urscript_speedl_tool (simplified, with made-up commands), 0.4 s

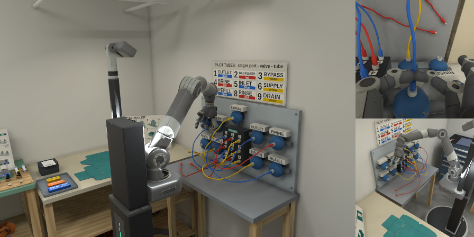R 192 525 1853, -2 99 16, -58 -14 80, 0, tips 0 -13 157, 30 96 175, 0 6 160, -30 97 175. Base. Camera 810, -1 23 97, 100 4 0

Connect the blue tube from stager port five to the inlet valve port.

speedl(in_tool([0.017, 0.000, -0.002, 0.00, 0.00, 0.00]), a=5)
rq_move(224)
set_thumb([0.000, -0.040, 0.014])
set_index([0.000, 0.050, -0.034])
set_middle([0.000, 0.063, 0.023])
set_ring([0.000, 0.050, -0.034])
set_base([0.001, 0.000, -0.002])
